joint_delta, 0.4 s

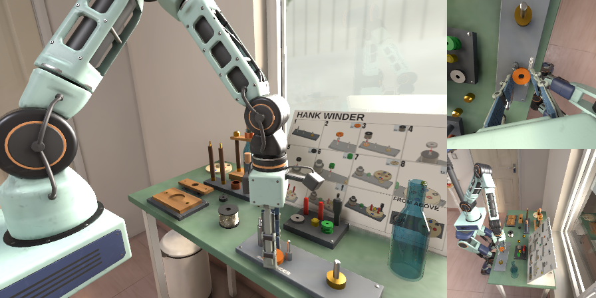R joints 10 34 -39 125 40 34 -9, 310 -271 814, 0 -1 -100, -94 -34 0, 43. Torso joints 311. Base. Camera -71 -485 1157, 73 62 -27, 63 -77 -8

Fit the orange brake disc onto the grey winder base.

R476473471498464526520497 B500500500
